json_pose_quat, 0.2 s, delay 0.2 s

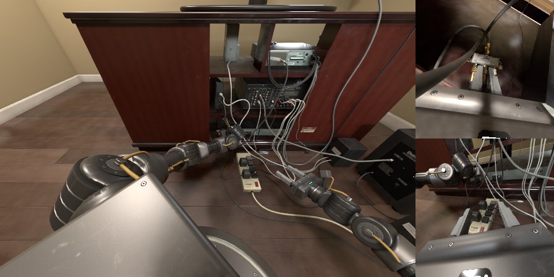R 613 73 97, 32 92 -24, 94 -33 0, 60. L 708 502 21, 37 70 -61, 90 -42 5, 11. Head 45 41. Camera 110 59 616, 53 53 -66, 70 -71 0
{"right": {"position": [0.613, 0.073, 0.097], "rotation": [0.356, -0.642, -0.457, -0.503], "gripper": 0.060}, "left": {"position": [0.708, 0.502, 0.021], "rotation": [0.216, -0.751, -0.492, -0.384], "gripper": 0.011}, "head": [0.780, 0.722]}

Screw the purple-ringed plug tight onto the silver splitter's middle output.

{"right": {"position": [0.614, 0.073, 0.097]}, "left": {"position": [0.709, 0.503, 0.019], "rotation": [0.238, -0.759, -0.481, -0.368], "gripper": 0.005}, "head": [0.782, 0.721]}
